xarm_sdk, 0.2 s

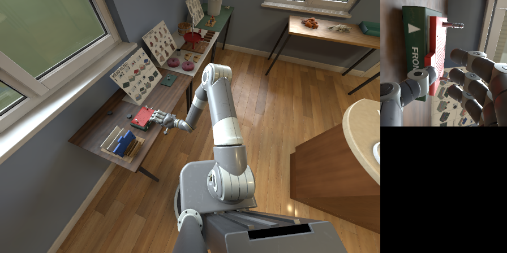R 559 360 830, 42 89 -19, 8 17 98, 16, tips 0 -21 176, 30 18 178, 0 18 178, -30 18 177. Base. Camera 8 150 1605, 51 -5 -86, -9 -100 0
arm.set_servo_cartesian([558.7, 359.7, 829.6, 101.0, 0.1, 154.5])
arm.set_gripper_position(87)
arm.move_thumb(0.0, -20.7, 175.8)
arm.move_index(30.3, 17.8, 178.0)
arm.move_middle(0.0, 18.2, 177.8)
arm.move_ring(-30.3, 18.3, 177.5)
base.move(0.0, 0.0, 0.0)

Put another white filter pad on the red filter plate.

arm.set_servo_cartesian([550.7, 381.4, 857.4, 107.3, 0.2, 154.5])
arm.set_gripper_position(90)
arm.move_thumb(0.0, -21.0, 175.8)
arm.move_index(30.3, 18.6, 178.0)
arm.move_middle(0.0, 17.7, 177.7)
arm.move_ring(-30.3, 18.7, 177.5)
base.move(-0.1, 0.0, 0.0)
